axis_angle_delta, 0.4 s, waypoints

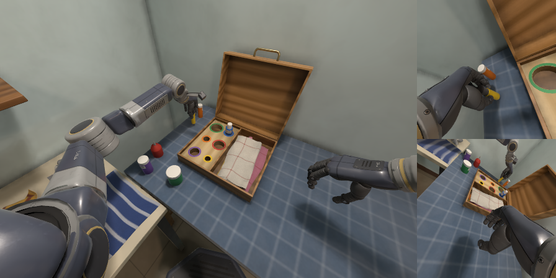R 337 -247 163, -1 0 -100, 57 82 0, 41, tips 15 19 124, 21 75 125, 4 75 125, -13 75 122, -27 78 109. L 706 218 70, 0 0 -100, -100 10 0, 14, tips 15 -32 124, 22 -62 126, 4 -61 126, -13 -55 121, -28 -58 109. Base. Head 11 46. Camera 113 15 532, 68 14 -72, 20 -98 0

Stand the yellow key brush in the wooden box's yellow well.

right position: 0.0 0.0 0.0; gripper: 4.1; thumb: 0.0 0.0 0.0; index: 0.0 0.0 0.0; middle: 0.0 0.0 0.0; ring: 0.0 0.0 0.0; little: 0.0 0.0 0.0
left position: -1.2 -0.7 4.3; rotation: 0.08 0.26 -0.96 0.5; gripper: 0.0; thumb: 0.2 -1.4 -0.4; index: -0.1 0.9 -0.2; middle: 0.0 0.5 -0.2; ring: 0.0 0.0 0.0; little: 0.0 0.0 0.0
base: 0.0 0.0 0.0
